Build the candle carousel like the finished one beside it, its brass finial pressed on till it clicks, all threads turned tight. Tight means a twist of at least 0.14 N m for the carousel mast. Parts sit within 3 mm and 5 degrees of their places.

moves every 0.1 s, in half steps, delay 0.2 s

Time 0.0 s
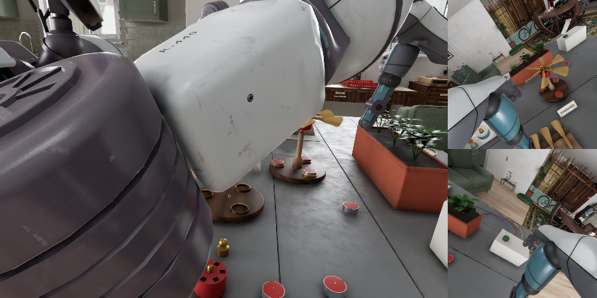C520 R578524360500600500598500482119t521486652i530630654m506630655e484517284 L524528525500600500402500517119t521513652i530370654m506370654e435554579

hold
B496500504
B484501515
B469501531
B454501545
B443501555
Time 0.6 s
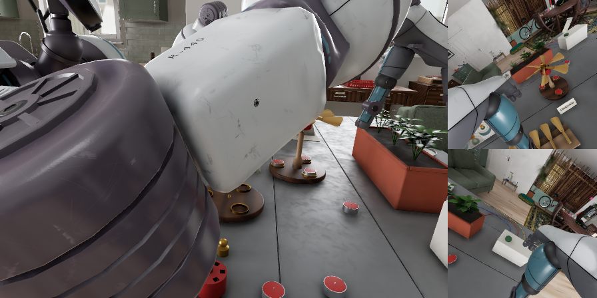C520 R578525363499600501599501483119t521486652i530630654m506630655e484517286 L521529527499600501401499516119t521513652i530370654m506370654e430554581

B438501560
B439500560
B445500554
B455500544
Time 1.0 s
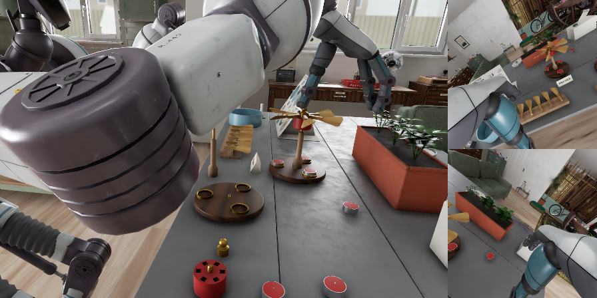C520 R559524402500600500600500500119t521486652i530630654m506630655e481517307 L476528554500600500400500499119t521513652i530370654m506370654e386554590

B468500531
B484500516
hold
hold
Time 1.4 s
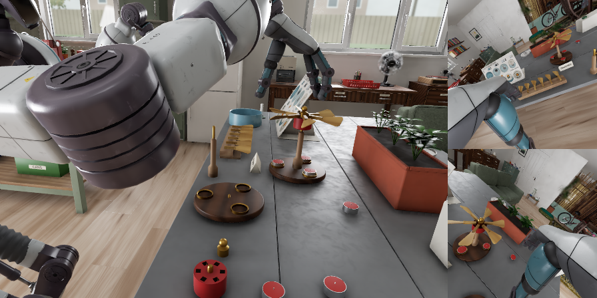C520 R542523425500600500599500511119t521486652i530630654m506630655e475517324 L442528567500600500401500488119t521514652i530370654m506370654e344554593

hold
hold
hold
hold
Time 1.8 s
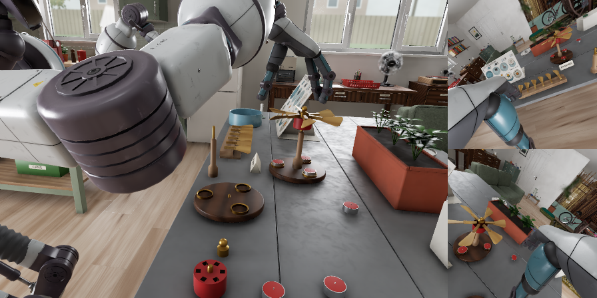C520 R544525425499600500599501511119t521486652i530630654m506630655e475517325 L444528567499600500401499488119t521514652i530370654m506370654e342554593

hold
hold
hold
hold
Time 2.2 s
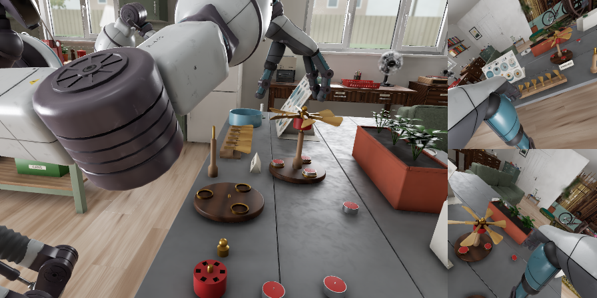C520 R543524425500600500599500512119t521486652i530630654m506630655e475517325 L443528567500600500401500488119t521514652i530370654m506370654e342554593

hold
Ri501500500
Ri502500500m501500500
Ri503500500m503500500
hold
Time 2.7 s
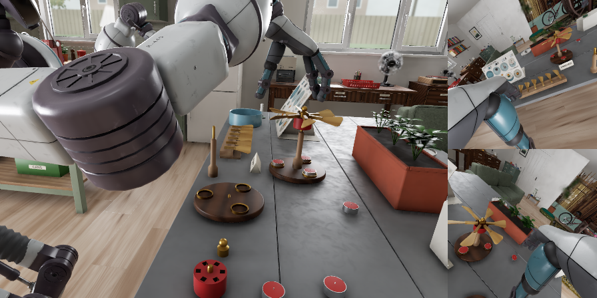C520 R543524425500600500599500512119t521486652i530630654m506630655e475517325 L443528567500600500401500488119t521514652i530370654m506370654e342554593

hold
Ri501500500
hold
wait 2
Li501500500
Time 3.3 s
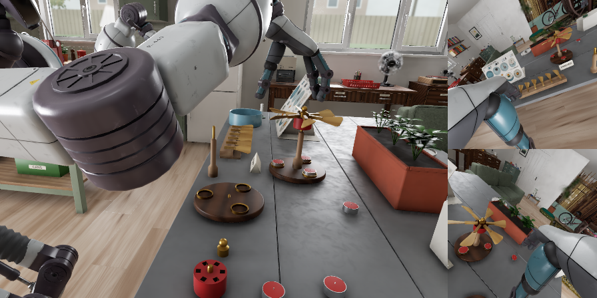C520 R543524425500600500599500512119t521486652i533629654m509630655e475517325 L443528567499600500401500488119t521514652i530370654m506370654e342554593

Li502500500m501500500
Li503500500m502500500
Lm503500500
hold
Li501500500
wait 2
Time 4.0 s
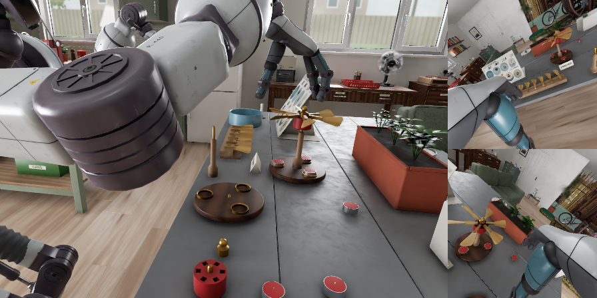C520 R543524425500600500599500512119t521486652i534629654m509630655e475517325 L443528567499600500401500488119t521514652i533371654m509370654e342554593

R473514525500474500500t500502501i500495501m500497500
R446526549500448500500t500506501i500491501m500494500
R430536565500434500500t500509501i500489501m500491500
R430534565501432502500t500511501i500489500m500489500e498534494
R431536566501432502500t500511501i500490500m500489500
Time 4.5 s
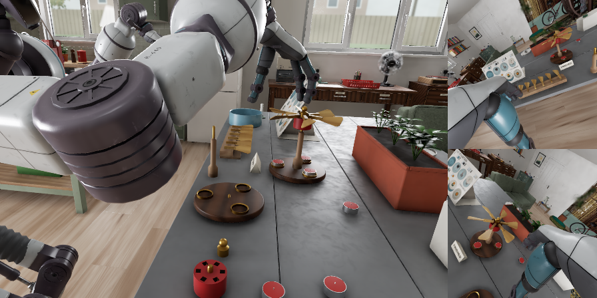C520 R538527430500600500596500528118t521488652i533624655m509628654e475520324 L443528567499600500401499488119t521514652i534371654m509370654e342554593

R433534565501432502500i500490500m500489500
R431536566503432501500i500490500m500489500
R433536565501432502500t500501498i500489500m500489500
R433536565501432502500t500505499i500489500m500489500
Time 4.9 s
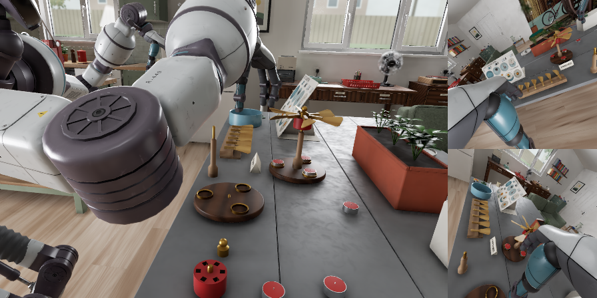C520 R522534444500600499569500573088t522502655i533609655m509613654e475527325 L443528567500600500401500488119t521514652i534371654m509370654e342554593

R432536568502432503500t500508500i500490500m500489500
R432538568502434503500t500510500i500496500m500494500e513534549
R434540567501434502500t500511500i500496500m500495500
R440544558501440502500t500510500m500496500
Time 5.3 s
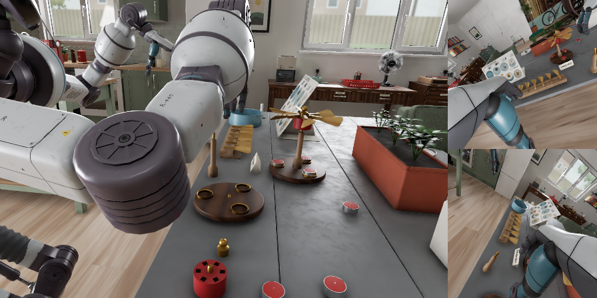C520 R509542457500600500528500596069t522508654i533596655m509599655e478535332 L443528567499600500401499488119t521514652i534371654m509370654e342554593

R452548548501450502500t500503500i500499500m501500500
R473532527501472502500t500509499i500494499m500493499
Rt500500499i500500499m500499500
R497500499t500503500i500501500
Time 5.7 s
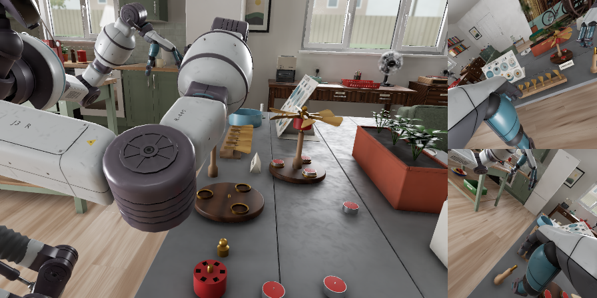C520 R498550468499600500490499600057t522517654i533594655m509596655e480542342 L443528567499600500401499488119t521514652i534371654m509370654e342554593

Rt500501500
hold
R501520502500498500500t500503500i500497500m500496500
R499552503t500505500i500495500m500495500
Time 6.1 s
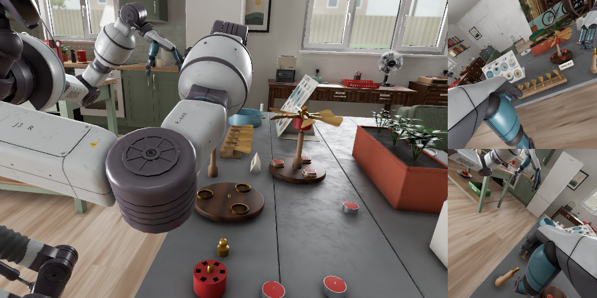C520 R497551469499600501489499599053t522521653i533594655m509594654e480544344 L443528567500600500401500488119t521514652i534371654m509370654e342554593

R498576504i500495500m500495500e491538489
R499580503t500504500i500495500m500495500
R500572500t500504500i500495500m500495500
R500558500i500495500m500495500
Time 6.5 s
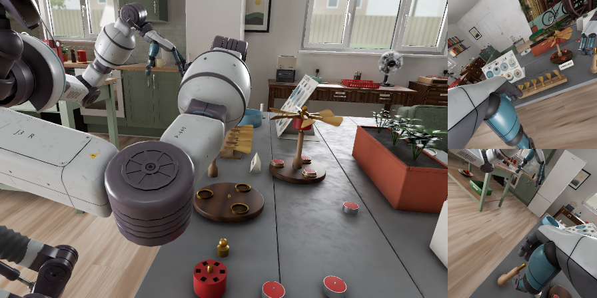C520 R497561469499600501488499599043t522525653i533590655m509589654e479548343 L443528567499600500401500488119t521514652i534371654m509370654e342554593

R500540500t499504500i500495500m500495500
R500524500t499504500i500495500m500495500
R500512500t500504500i500495500m500495500
R500504500t500504500i500495500m500495500
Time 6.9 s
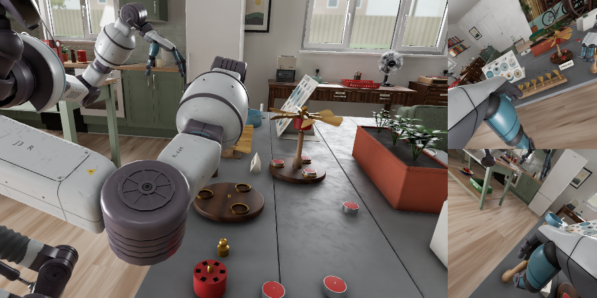C520 R497572469499600501488499599033t522529653i533584655m509583654e477555341 L443528567500600500401500488119t521514652i534371654m509370654e342554593

Rt500504500i500494500m500495500
Rt500504500i500494500m500495500
Rt500505500i500494500m500495500
Rt500505500i500494500m500495500
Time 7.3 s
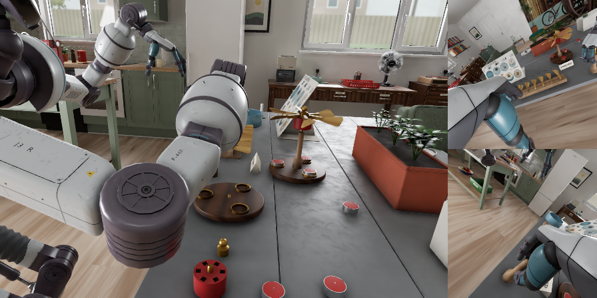C520 R497573469499600501488499599024t521533653i533578655m509578655e476556341 L443528567500600500401500488119t521514652i534371654m509370654e342554593

Rt500505500i500494500m500495500
Rt500505500i500494500m500495500
Rt500505500i500494500m500495500
Rt500501499i500499499m500500499
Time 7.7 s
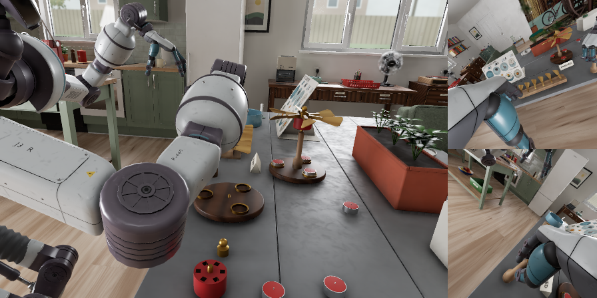C520 R497573469499600501488499599011t522539653i534570655m509571655e476556341 L443528567499600500401500488119t521514652i534371654m509370654e342554593

Rt499501499
Ri500502499
Ri500501500
hold
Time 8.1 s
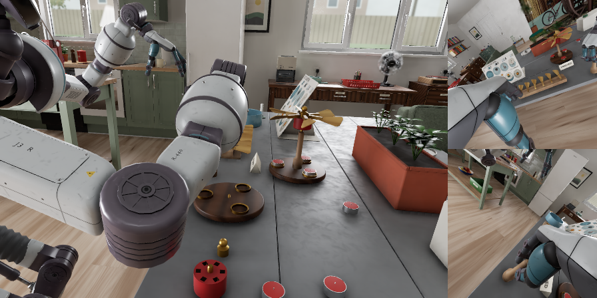C520 R497573469499600501488499599010t521539653i534569655m509571654e476556341 L443528567499600500401499488119t521514652i534371654m509370654e342554593

Ri500499500
hold
hold
hold
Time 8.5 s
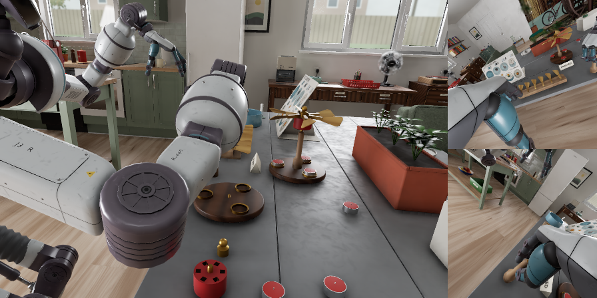C520 R497573469499600501488499599011t521539653i534569655m509572654e476556341 L443528567499600500401500488119t521514652i534371654m509370654e342554593

hold
R499476498500498500500
R501454494500490500500
R506450480500468500500
R510470465498446501500
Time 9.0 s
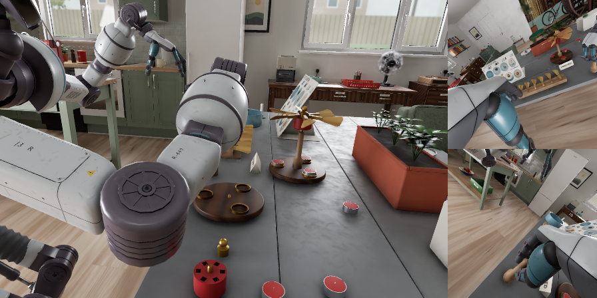C520 R497572469499600501488499599010t521539653i534569655m509572654e477556341 L443528567499600500401499488119t521514652i534371654m509370654e342554593

R514480455498434501500e509484521
R515482454498430501500e511482528
R514482455498428501500e512476530
R512484456498428501500
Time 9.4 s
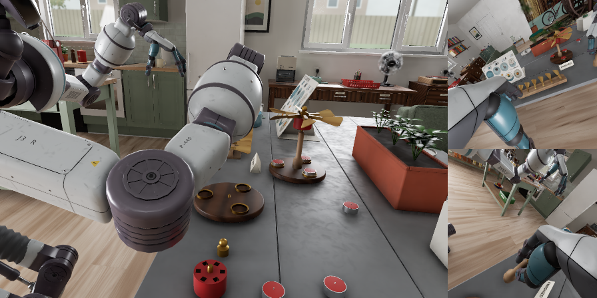C520 R499564462499600500452499588010t521539653i534569655m509572654e478552344 L443528567499600500401500488119t521514652i534371654m509370654e342554593

R512482456497430499500e514460529
R512486456497430499500e516430518
R513490454496430501500e514406507
R513494451497430502500e511396502
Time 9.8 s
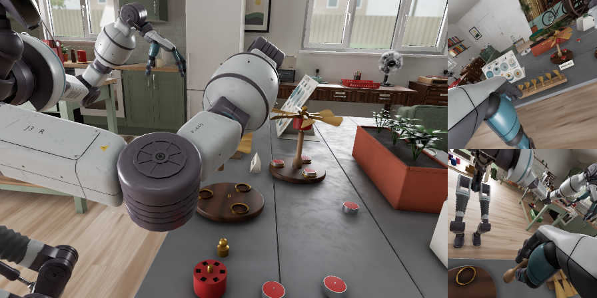C520 R501561453499600501416499555010t521539653i534569655m509572654e481547349 L443528567499600500401499488119t521514652i534371654m509370654e342554593

R513498451498430501500e508400505
R515500450497430499500e504404507
R515500450497430499500e501404509
R513498451497430499500e495392508
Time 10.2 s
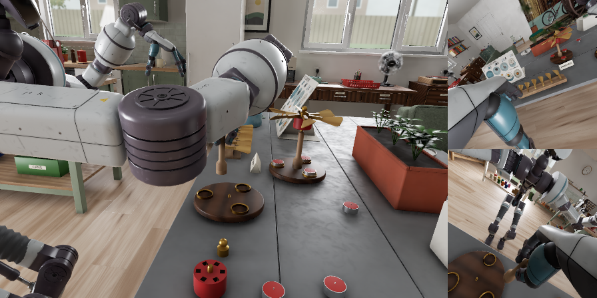C520 R504560444499600500400499509010t521539653i534569655m509572654e483528350 L443528567499600500401499488119t521514652i534371654m509370654e342554593

R513498451497430499500e489380509
R513498451497430499500e483374511 Le500500500
R512498449497430499500e479388509
R512502452497432499500e479410504
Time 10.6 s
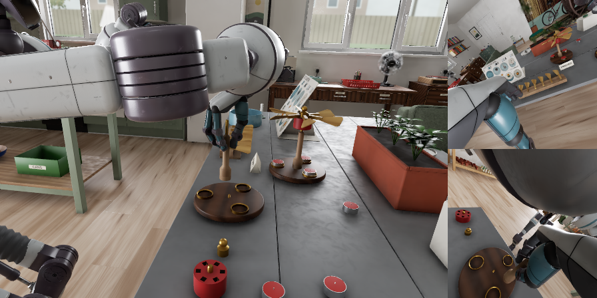C520 R507560434500600499408500461010t521539653i534569655m509572654e482508351 L443528567499600500401499488119t521514652i534371654m509370654e342554593

R512518459497442499500e482438498
R508536468497456499500e491472497
R505530482499476498500
R503512493499490498500
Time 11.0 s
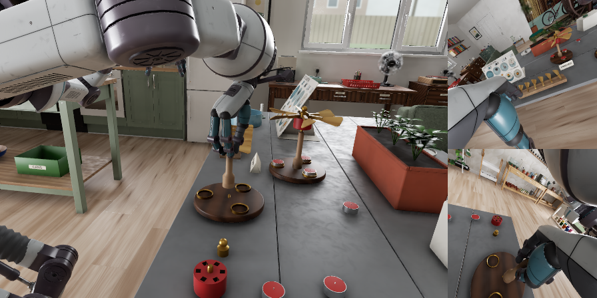C520 R509562425500600499433499426010t521539653i534569655m509572654e478490352 L443528567500600500401500488119t521514652i534371654m509370654e342554593

hold
hold
hold
L520518458493500497500t500497501i500506501m500503500
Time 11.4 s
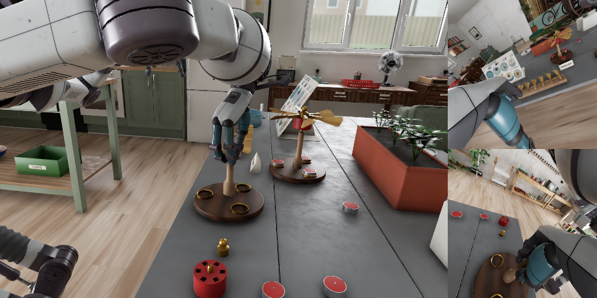C520 R509565424501600498439499421010t521539653i534569655m509572654e478489351 L443528567499600500401500488119t521514652i534371654m509370654e342554593

L538536416485502495500t500494501i500510501m500507500
L549546392482502495500t500490501i500512500m500510500
L548546390482502495500t500489501i500511500m500511500
L549546389481502493500t500489500i500510500m500511500
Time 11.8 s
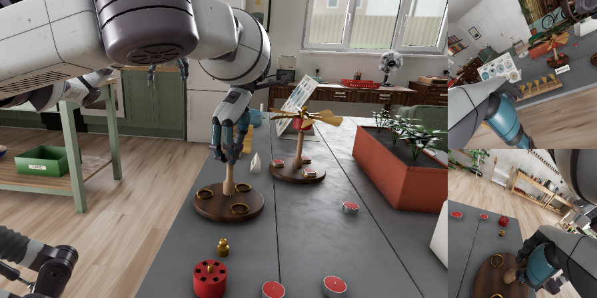C520 R509565424501600498438499421010t521539653i534569655m509572654e478489351 L448533556501600494401500489112t522509653i533379655m509374654e343553593

L549546389480502491500t500489500i500510500m500511500
L551544391480502491500t500489500i500511500m500511500
L551544391480502491500t500489500i500511500m500511500
L551542395480502491500t500489500i500511500m500511500
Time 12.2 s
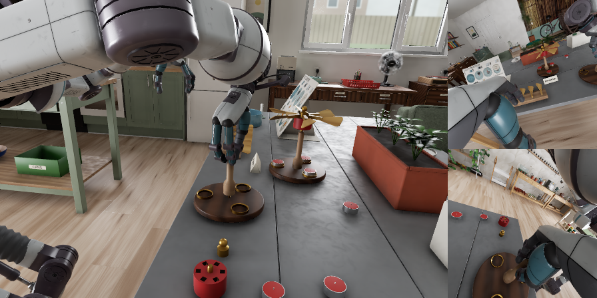C520 R509565424501600498438499421010t521539653i534569655m509572654e478489351 L458542534505598482401503489085t522496653i533392655m509388654e344547595

L549540396480500491500t500490500i500511500m500512500
L548538405481500493500t500491500i500511500m500512500
L542536411483500492500t500491500i500511500m500512500e535340492
L540534414483502492500t500491500i500505500m500511500e555364481
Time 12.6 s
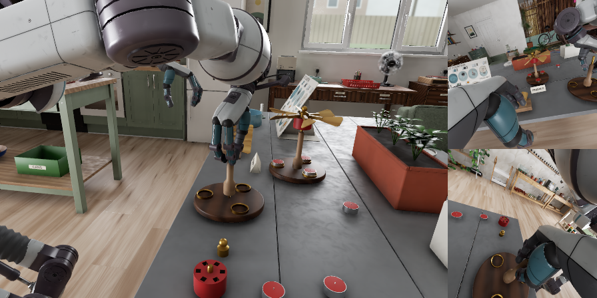C520 R509565424501600498438499421010t521539653i534569655m509572654e478489351 L468550513508595470401506489059t522483653i533406655m509402655e347527597

L541536413483502492500t500490500i500505500m500505500e575386475
L544536414484500494500t500500499i500501500m500501500e591402472
L543536415484500494500t501488497i500509498m500506498e599428469
L539534417484502494500t500499500i500501500m500502500e598464474
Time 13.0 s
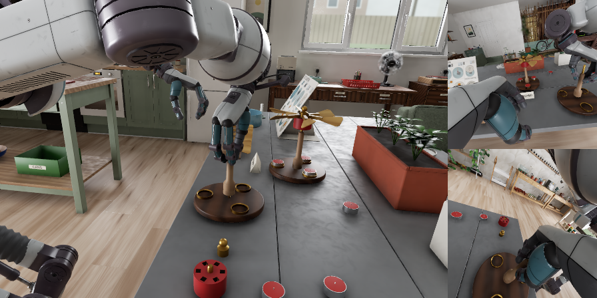C520 R509565424501600498438499421010t521539653i534569655m509572654e478489351 L475557497511592462401508490040t522474654i533413655m509414655e358496594

L536534419484502494500t500497500
L537534421484500494500t500498500i500500501m500501500
L539534420484500494500t501483496i499508498m500508497
L540534419484500494500t499500501i500499500m500499500
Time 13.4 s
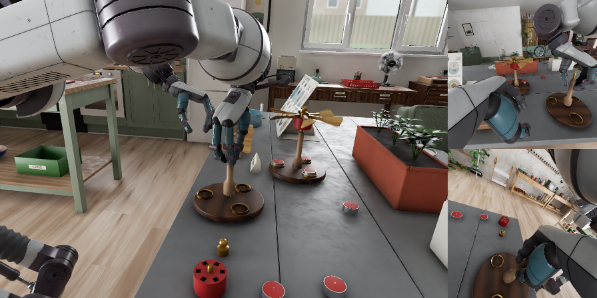C520 R509565424501600498438499421010t521539653i534569655m509572654e478489351 L484564478514587452401510490033t522469653i533416655m509416654e378485588

L543536415484500494500
L544538410484500494500m500495502
L547540403483502492500
L549544396480502491500
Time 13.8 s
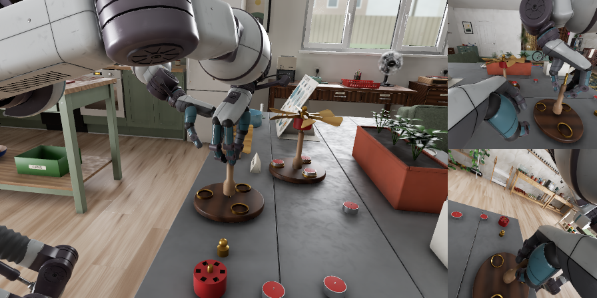C520 R509565424501600498438499421010t521539653i534569655m509572654e478489351 L492571461516581444401512489030t521466653i533417654m509416654e398491583

L545556408483500492500
L537564428487500494500
L520548458491500497500
L508522483
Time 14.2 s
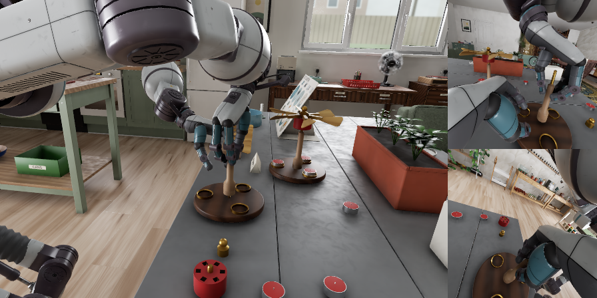C520 R509565424501600498438499421010t521539653i534569655m509572654e478489351 L500579444518575436402514489032t521468654i533416655m509416654e420504574

hold
hold
hold
hold
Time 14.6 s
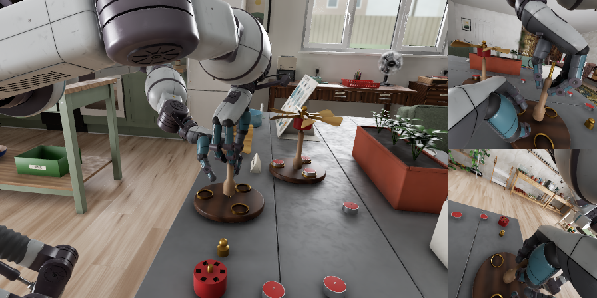C520 R509565424501600498438499421010t521539653i534569655m509572654e478489351 L502585438519572433402515489032t521468654i533416655m509416654e426512572

hold
L502500499
hold
hold
hold
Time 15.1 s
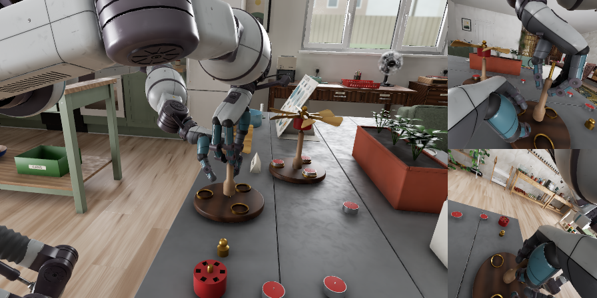C520 R509565424501600498438499421010t521539653i534569655m509572654e478489351 L503586438519572433402516488032t521468654i533416655m509416654e426512572

L497508502
R500502500 L492514503
R500504500 L494518502
R500506500 L497516499
R500508500 L500516500
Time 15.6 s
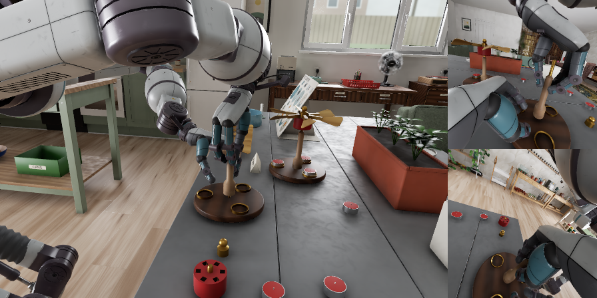C520 R509565424501600498438499421010t521539653i534569655m509572654e478489351 L502587438519572433402515488032t521468654i533416655m509416654e426514572

R500510500 L500516500
R500510500 L500516500
R500508500 L500514500
L500518500
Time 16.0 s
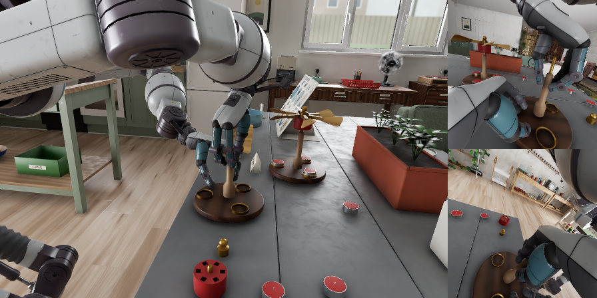C520 R509567424501600498438499421010t521539653i534569655m509572654e478490351 L502590438519571433402515488032t522468654i533416655m509416654e426516572

L502520499t498502500
Rt500501500 Lt497502500
R503504501 L501518497499500503500t496503500
Lt495503500
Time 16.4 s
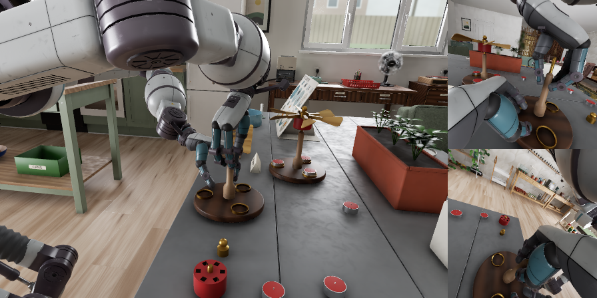C520 R509567424501600498438499421011t521539653i534569655m509571654e478491351 L501591438519571433402516489031t524467653i533416655m509415654e426517572

L501518497t494503500
L501518497501500502500t494503500
Lt493504500m499500501
Lt492504500
R504504499
Lt491504500m499499502
hold
Lt490504500
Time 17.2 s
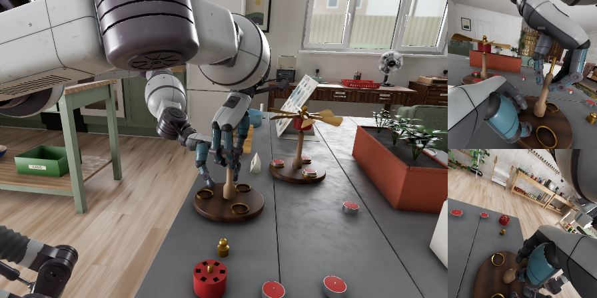C520 R509568424501600498438499421011t521539653i534569655m509571654e478491351 L502591438519571432402516489032t524468653i533416655m509416654e426517572

hold
Lt490505501
R503502501501504502500t501505499i499498499m500499500 Lt489505501
R500500500502510503500t501510498i499496499m500497499
R500500500504518502500t501513497i499494498m500495498
R500500500503530501500t501509498i499496499m500497499e498500489 Lt488506500
R500500500500554500500i499495498 Lm500498501
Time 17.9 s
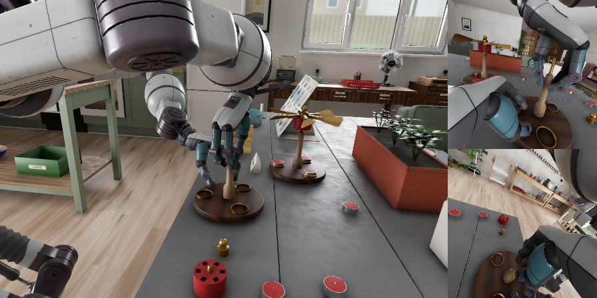C520 R509568424500600499436499423009t521540653i534569655m509571654e479492351 L501591438519571432402516489031t523467654i533416655m509416655e426517572

R501502502500586500500t501510497m500497498e496508472 Lt488506499
R503502501501608502500t502511497i498494498m500496498e490506452 Lt488507499
R503500501501616502500
R503500501501616502500e478506419
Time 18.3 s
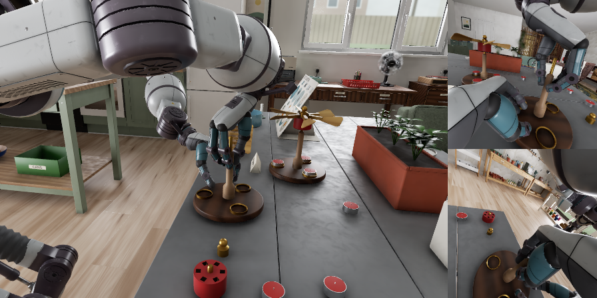C520 R509568424500600499418500443008t521541653i534568655m509570654e478493348 L501591438519571432402515489031t523467654i533416655m509416655e426517572

R503502501503616501500e472522399 Lt487507500
R503500501503616501500
R503502501504616499500e451508384 Lt487508500m500498501
R504500502503616498500e440478393
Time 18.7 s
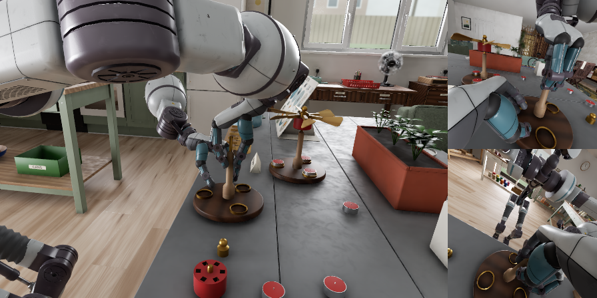C520 R509567424500600498405500530007t521542653i534569655m509570654e474494333 L501591438519571432402515489032t522468653i533416655m509415655e426517572

R504500502502616499500e435464404 Lt487508500
R504502502503612501500e435450423 Lt486508500
R503502501503602498500 Lt486509500
R503500501503590498500e443412475
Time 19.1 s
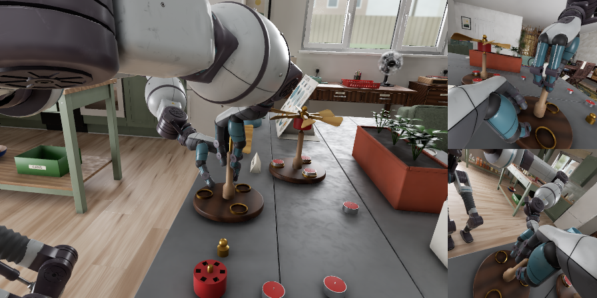C520 R509568424499600498456501590007t521541653i534569655m509570654e464492313 L501591438519571432402515489032t522467653i533416655m509415655e426517572

R504500502503572498500
R504502502502554499500 Lt486510500
R504502502500544500500 Lm500499501
R506502501499542498500e475420538
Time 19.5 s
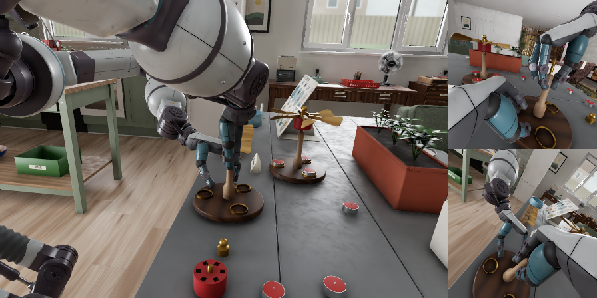C520 R509568424499600500518500598007t521541653i534568655m509570654e453476307 L501591438519571432402515489032t522467653i533416655m509415655e426517572

R504502499499542498500e482450524
R503502501499542498500e489480505 Lt485511500m500499500
R504502499500542500500e496496498
R504502499500544500500e498496501
